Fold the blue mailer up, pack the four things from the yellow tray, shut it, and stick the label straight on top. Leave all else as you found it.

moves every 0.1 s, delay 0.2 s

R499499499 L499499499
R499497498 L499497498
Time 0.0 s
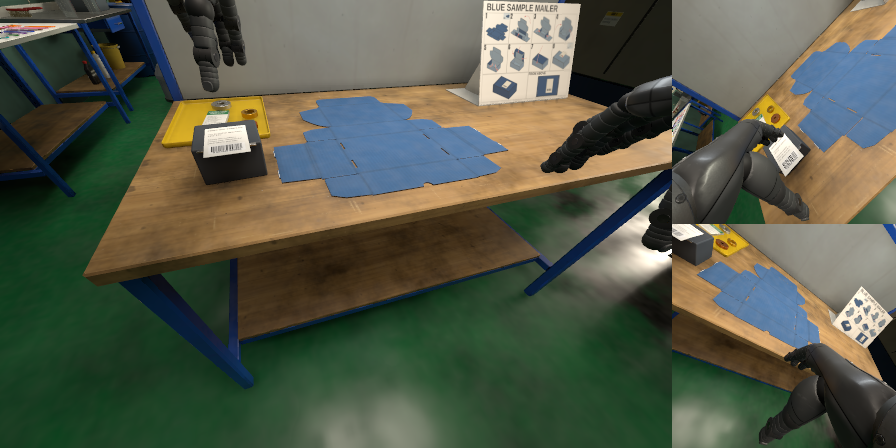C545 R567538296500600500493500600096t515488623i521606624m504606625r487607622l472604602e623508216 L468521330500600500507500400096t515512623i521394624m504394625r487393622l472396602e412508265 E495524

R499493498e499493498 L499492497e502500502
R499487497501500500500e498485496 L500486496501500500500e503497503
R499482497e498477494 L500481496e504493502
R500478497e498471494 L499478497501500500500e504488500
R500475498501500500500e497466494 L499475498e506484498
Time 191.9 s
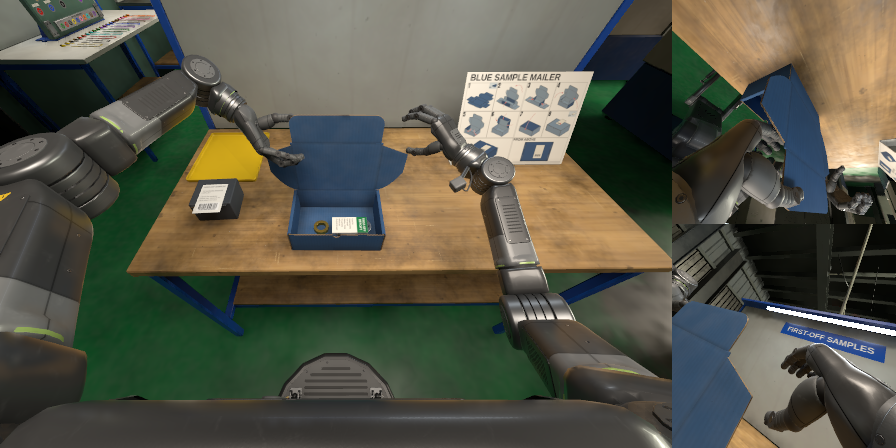C553 R549591390437544565478411539067t515506625i521588626m504588625r487588622l472591609e589615277 L477585374599508506506408539065t515494625i521412626m504414625r488414621l474417611e405557306 E500552

L499501486521499500500t499498500i501500500l499492498
L499502486521499500500t500489500i500504500m500503500r500504500e474504478
L500503486521498499500t500479497i500509499m500506499r500500501l499494498e478503481
L500504486522498499500t501473496i500513499m500508499r500503500
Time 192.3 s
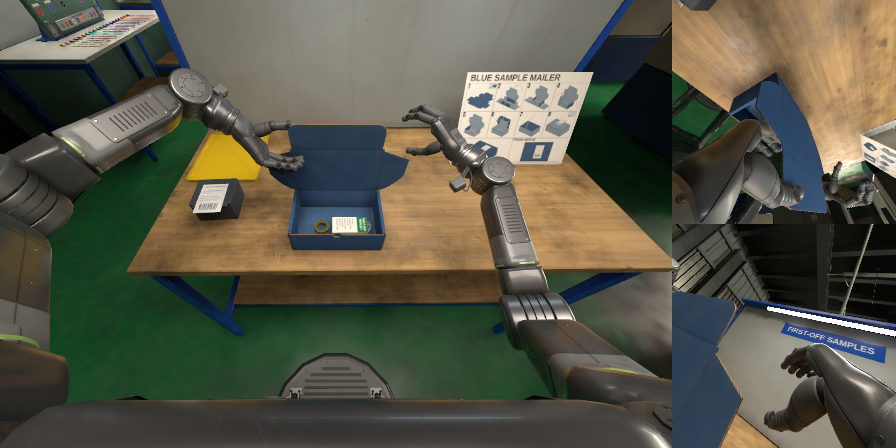C553 R549591390437544565478411539067t515506625i521588626m504588625r487588622l472591609e589615277 L477585369599506509505401512061t516492625i521415626m504417625r488417621l473416611e392559298 E500552

L500504487522498499500t499482497i500513499m500504499r500498500
L500504489522498499500t498495499i501507499m500499500l500502500
L500505491522498499500t496503501i502503500m500496501
L500506492522498499500t496506501i502500500m500496501
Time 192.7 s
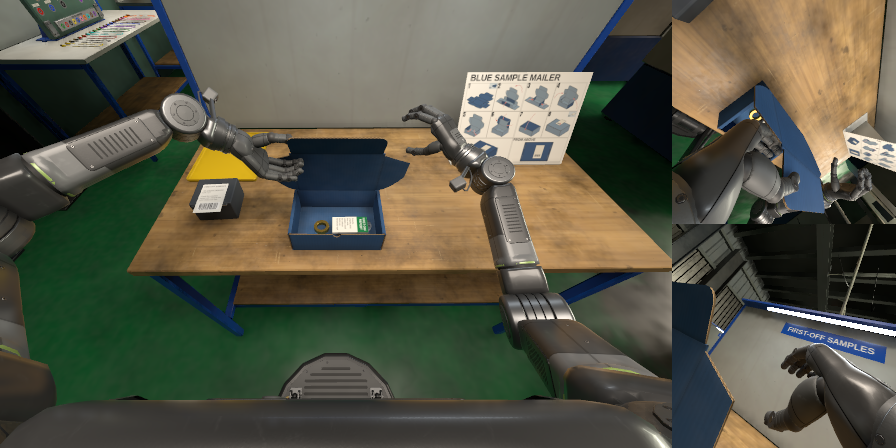C553 R549591390437544565478411539067t515506625i521588626m504588625r487588622l472591609e589615278 L477586365599502513504401484038t519475623i519420625m504424624r488419622l473410609e384560291 E500552

L500507494522498499500t495506501i502499501l500501500
L500509495522498499500t495506500i502497500m500498500
L500512498521497498500t494506500l500501500
L500517501520497497500t494506500i502494500m500498500
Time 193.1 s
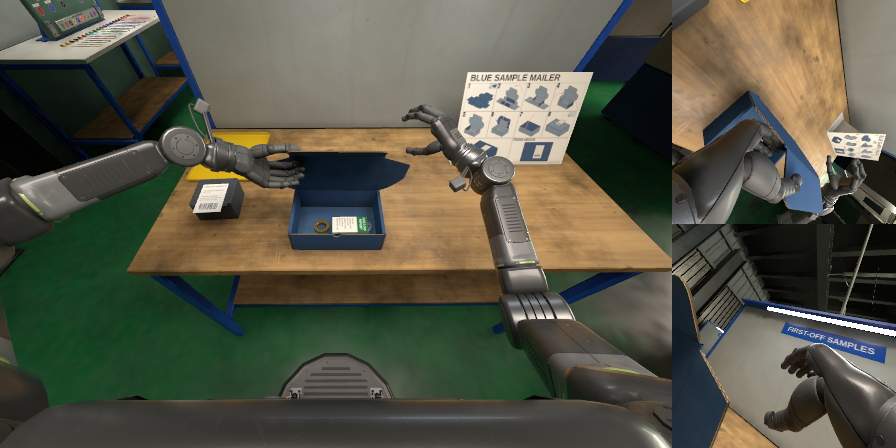C553 R549591390437544565478411539067t515506625i521588626m504588625r487588622l472591609e589615278 L477589362599497515503409458043t521479624i519423625m504420625r488417622l473413609e379563284 E500552

L500523506514496497500t494505500
L500526512504496497500t494498500i502497501m500508500r500512500l500501500
L494523512496496497500
L483516507493498498500
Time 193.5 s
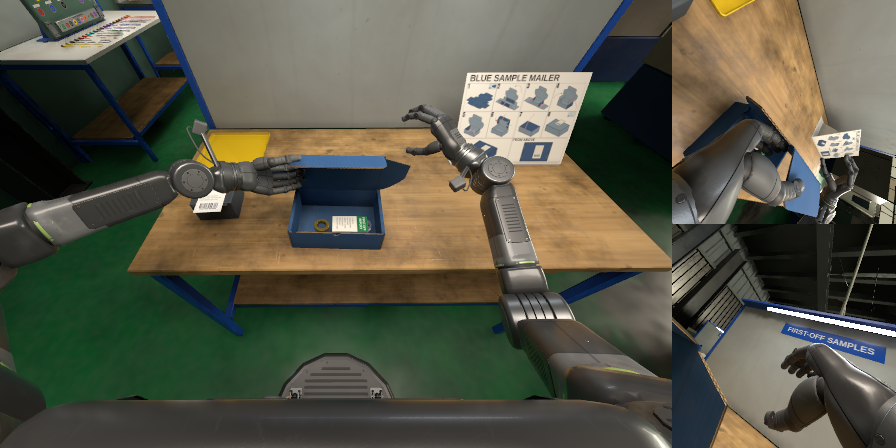C553 R549590390437544565478411539067t515506625i521588626m504588625r487588622l472591609e589615278 L477594362598489517503422437051t520487624i519425625m504418625r488417622l473414609e378569282 E500552

L471508501496498500500
L462501497501499501500
L461496495506498503500t498497500i500495500m500492500r500489500l500501500
L466493496512498505500t498500500i500494500m500491500r500488500l499500500
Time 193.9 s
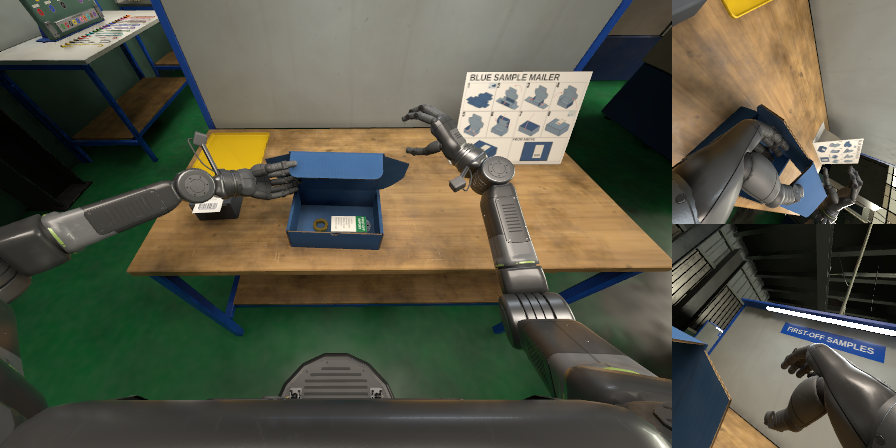C553 R549591390437544565478411539067t515506625i521588626m504588625r487588622l472591609e589615278 L472599365597488521503419441051t516491625i521423626m504426625r488429622l473415609e377574280 E500552

L472490497516497507500t500504500
L475490498518497508500l500499500
L476490499519496508500
L476490500519496508500
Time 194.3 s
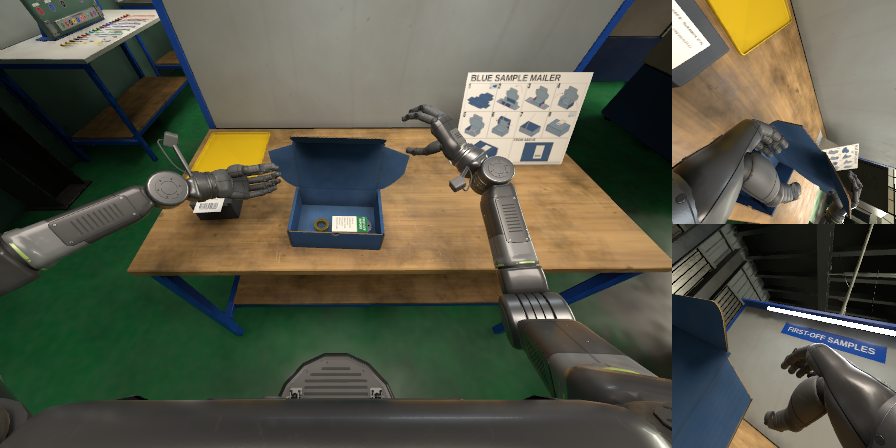C553 R549591390437544565478411539067t515506625i521588626m504588625r487588622l472591609e589615278 L459598364597491523509428431055t515488625i521418626m504418625r488418622l472415609e373574271 E500552

L478492500519496508500
L481492500520496508500
L484493501520496508500
L487493502519496508500
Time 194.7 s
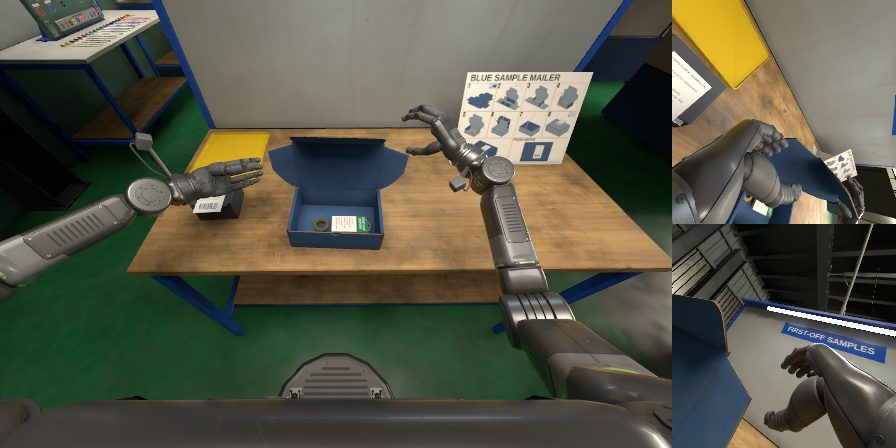C553 R549591390437544565478411539067t515506625i521588626m504588625r487588622l472591609e589615278 L449594365596495526520449416057t515489625i521417626m504417625r488417622l473414609e370575264 E500552

L489494502519496508500
L491496502519496508500
L492496503519497508500
L494496505519497509500
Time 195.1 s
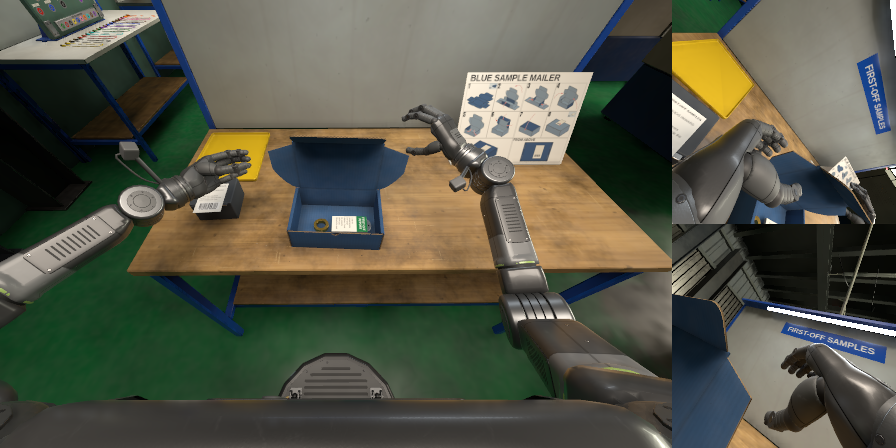C553 R549591390437544565478411539067t515506625i521588626m504588625r487588622l472591609e589615278 L444593366596498530528472408057t515489625i521417626m504417625r488417622l473414609e371584259 E500552

L496496507518497511500
L498496508517498512500
L500496509517499512500e524528506
L501497510516499513500e525526509
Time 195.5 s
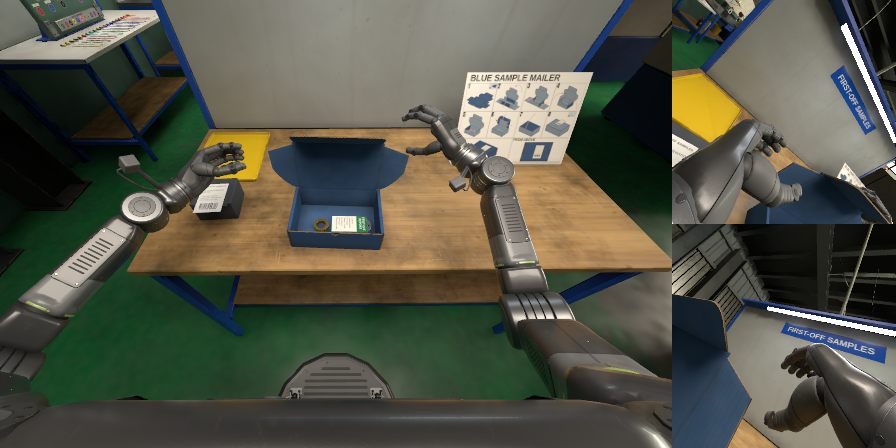C553 R549591390437544565478411539067t515506625i521588626m504588625r487588622l472591609e589615278 L441592368594502534534503406057t515489625i521417626m504417625r488417622l473414609e379600256 E500552

L503497511516498514500e524521511
L504497512515499515500
L505497513514499515500
L505497514514499516500
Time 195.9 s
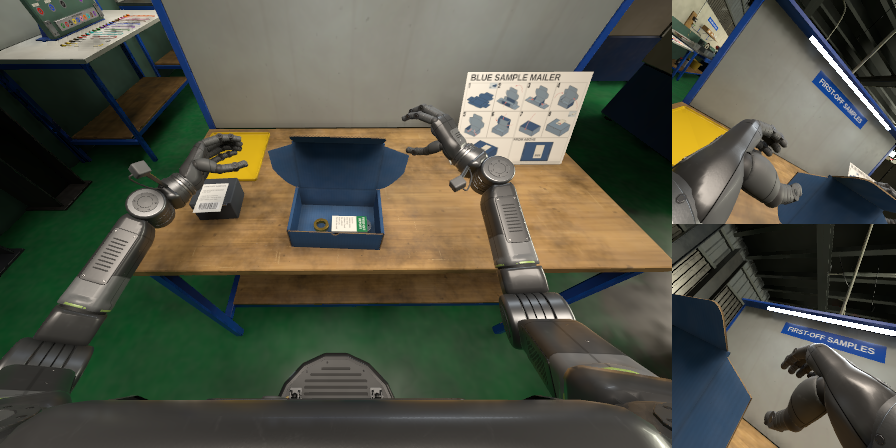C553 R549591390437544565478411539067t515506625i521588626m504588625r487588622l472591609e589614278 L441591372592511537533529410057t515489625i521417626m504417625r488417622l473414609e388610258 E500552

L506497513514499516500
L506497513514500516500
L506497513514500516500
L506497513514499516500
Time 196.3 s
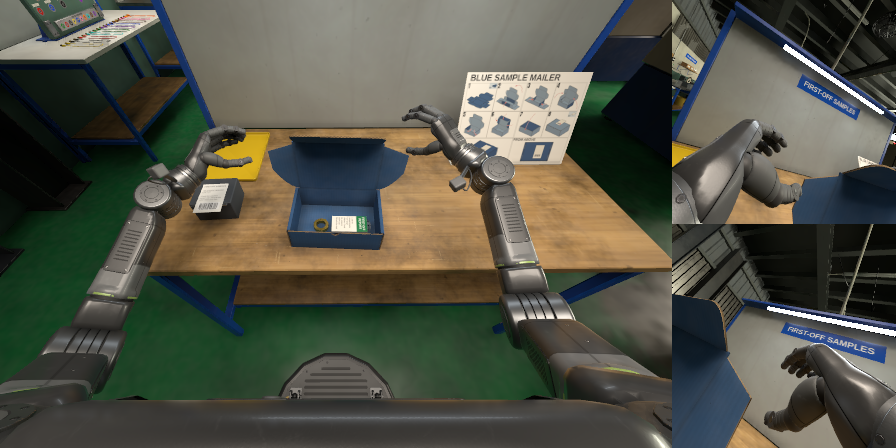C553 R549591390437544565478411539067t515506625i521588626m504588625r487588622l472591609e589614278 L442591378589522541525551418057t515489625i521417626m504417625r488417622l473414609e396614265 E500552

L507498513514499516500
L507498512514499516500
L509498511514500516500
L510498510514499516500
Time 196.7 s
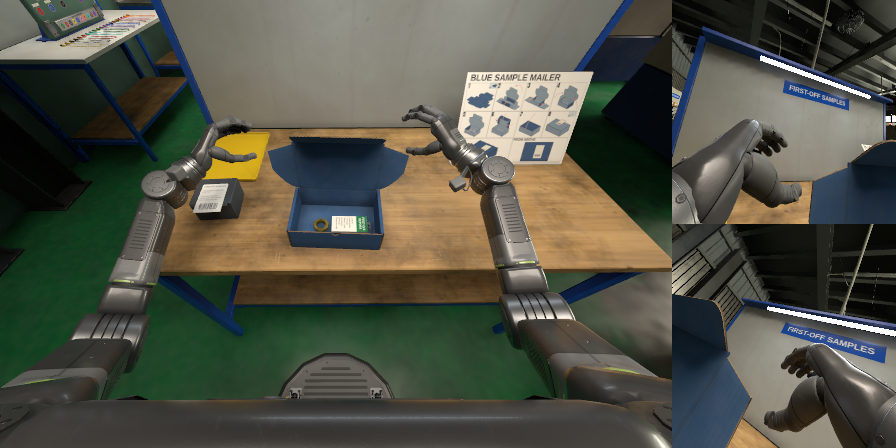C553 R549591390437544565478411539067t515506625i521588626m504588625r487588622l472591609e589615278 L445591384582532547512570430057t515489625i521417626m504417625r488417622l473414609e403616271 E500552

L512498509514499516500
L513498507514499516500
L514498507514500516500
L515498506514500516500
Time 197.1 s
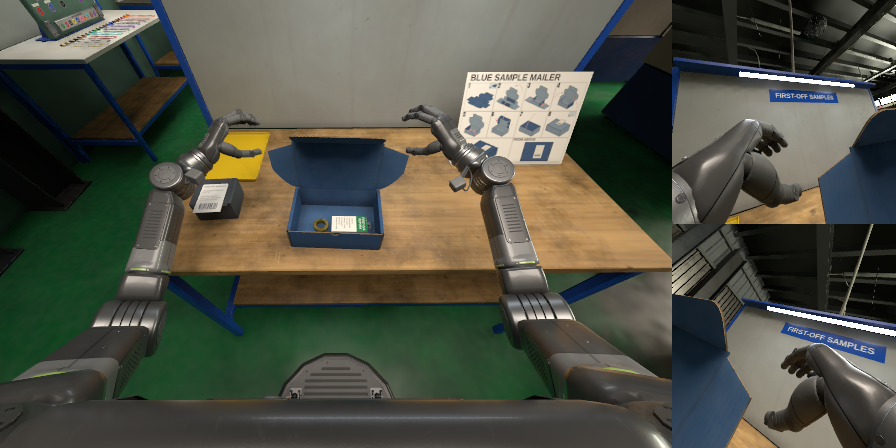C553 R549591390437544565478411539067t515506625i521588626m504588625r487588622l472591609e589615278 L448591388574539554496583444057t515489625i521417626m504417625r488417622l473414609e408616277 E500552

L512499505512499513500
hold
L501499500502500502500
hold
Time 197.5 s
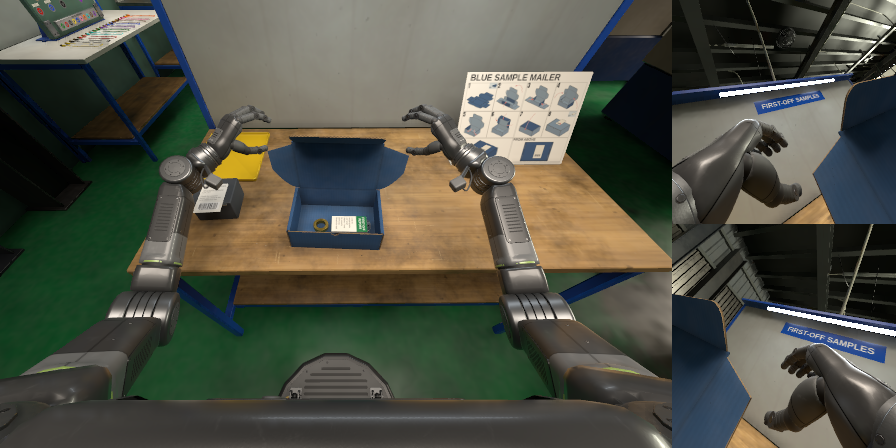C553 R549591390437544565478411539067t515506625i521588626m504588625r487588622l472591609e589615278 L453591391566543562479589460057t515489625i521417626m504417625r488417622l473414609e413615280 E500552

hold
hold
hold
hold
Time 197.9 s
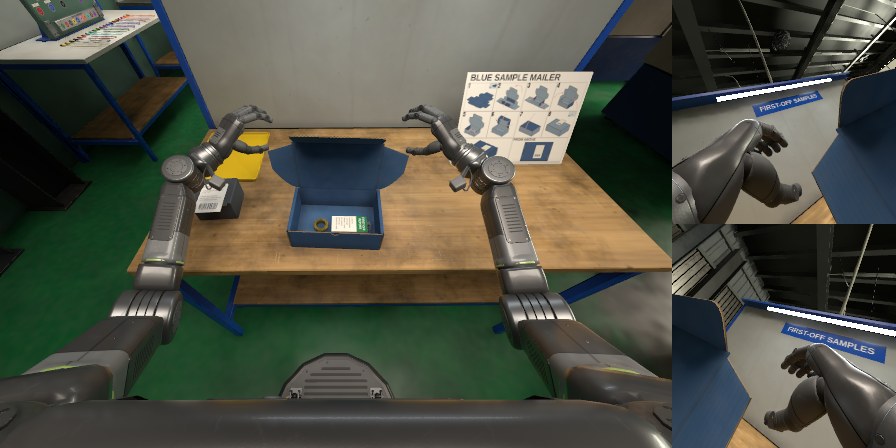C553 R549591390437544565478411539067t515506625i521588626m504588625r487588622l472591609e589615278 L453591392565543563477589462057t515489625i521417626m504417625r488417622l473414609e413615281 E500552

Re489505502
Re478509503
Re471510504
Re472508505
Re479505504
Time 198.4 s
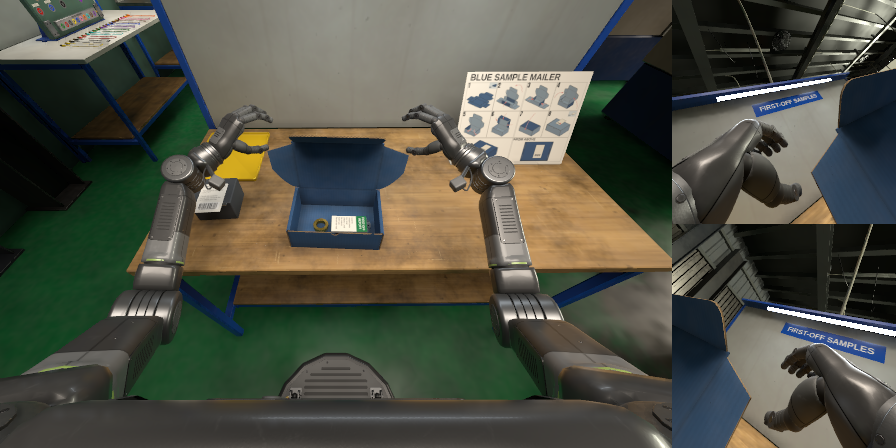C553 R549590390437543565478411539067t515506625i521588626m504588625r487588622l472591609e585616278 L453591392565543563477589462057t515489625i521417626m504417625r488417622l473414609e413615281 E500552

hold
hold
hold
hold
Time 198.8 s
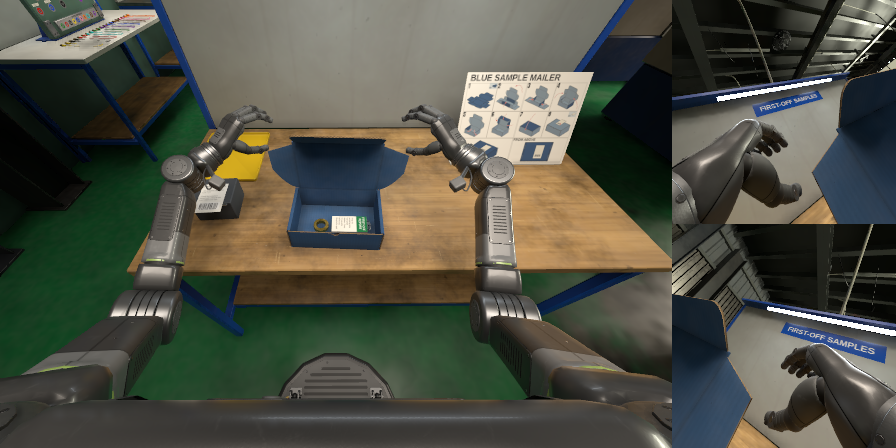C553 R549591390437544565478411539067t515506625i521588626m504588625r487588622l472591609e577619280 L453591392565543563477589462057t515489625i521417626m504417625r488417622l473414609e413615281 E500552

L500498499e510503502
Le520507503
Le527508505
Le529507505
Le524504505
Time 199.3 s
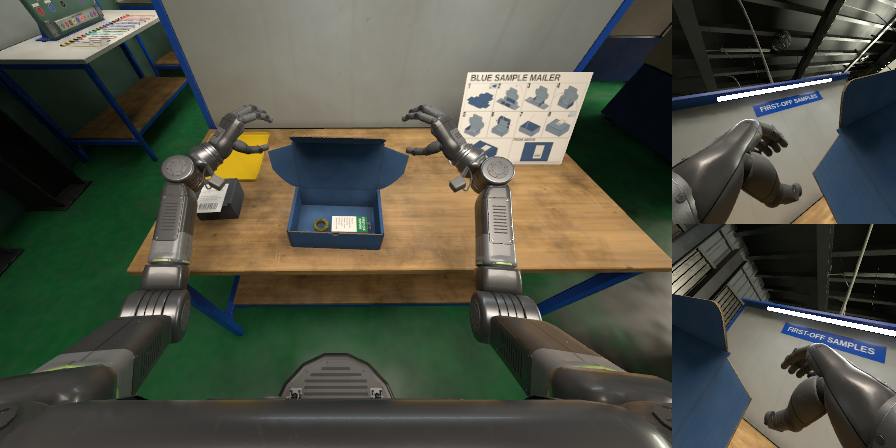C553 R549591390437544565478411539067t515506625i521588626m504588625r487588622l472591609e578618280 L453591392565543563477589462057t515489625i521417626m504417625r488417622l473414609e417616281 E500552

hold
L500499499
hold
hold
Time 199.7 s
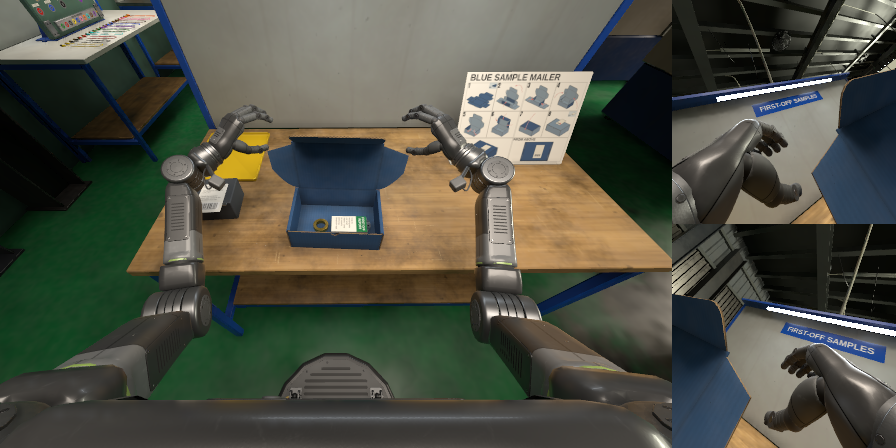C553 R549591390437544565478411539067t515506625i521588626m504588625r487588622l472591609e577618280 L453591392565543563477589462057t515489625i521417626m504417625r488417622l473414609e425618283 E500552

R497499495500501500500 L504499497500501500500t500506500i500495500m500494500r500494500l500495500
R494499491500502500500 L508499496
R492499488500503500500 L510499495500502500500
R492499486500504500500 L510498493r500499500e497502496
R491500482500506500500 L509499487500497500500e492508485
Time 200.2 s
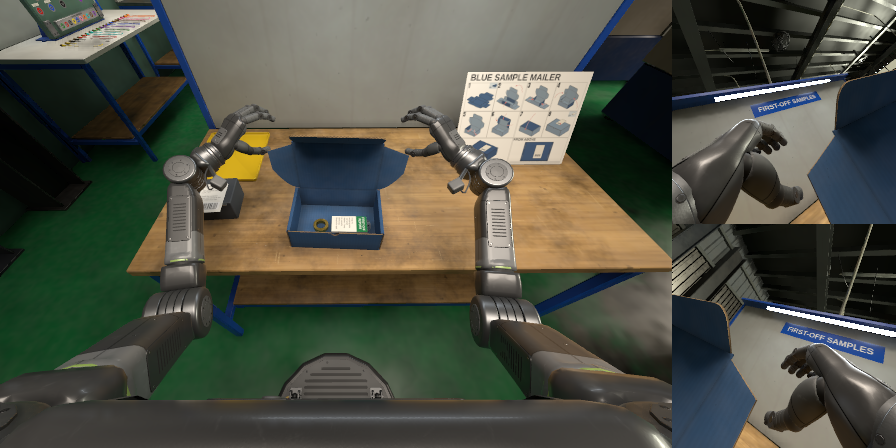C553 R547591388439544566479411540067t515506625i521588626m504588625r487588622l472591609e577620278 L455591391565544562477589462066t515494625i521413626m504412625r488412622l472409609e426618282 E500552

R490501477500510500500 L509501479500492500500e493516473
R491501472500514500500 L506502473500486500500
R493501470500517500500 L504502470500483500500
R490501471500516501500e473520466 L507502471500483499500e507520462
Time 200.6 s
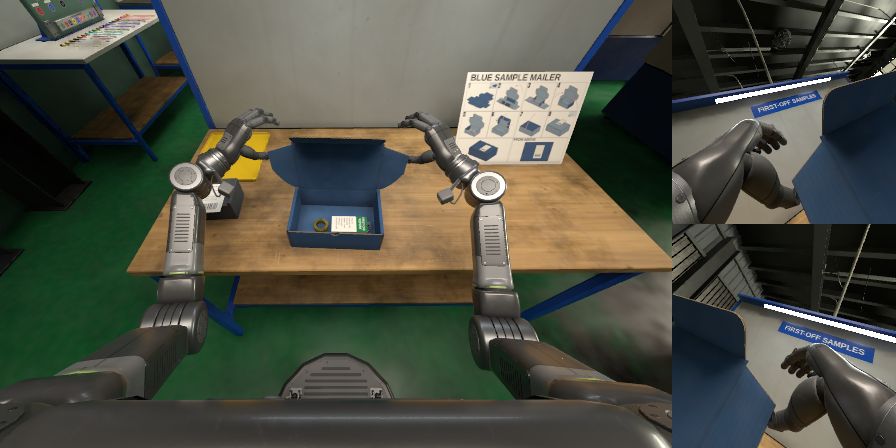C553 R544591381446544572483411542067t514506625i521588626m504588625r487588622l472591609e576625270 L459592386562544566479589460068t514495625i521412626m504412625r488411622l473410609e424622277 E500552

R486501474500513502500e469517471 L512501473500487498500t504499500e510516468
R481500479500504504500t507501500e489509480 L518500478499497496500t507498500e503509479
R479500485499493506500t508502500 L520500483499507495500t508498500
R482500492499485506500t507502500 L518500491499515494500t508499501
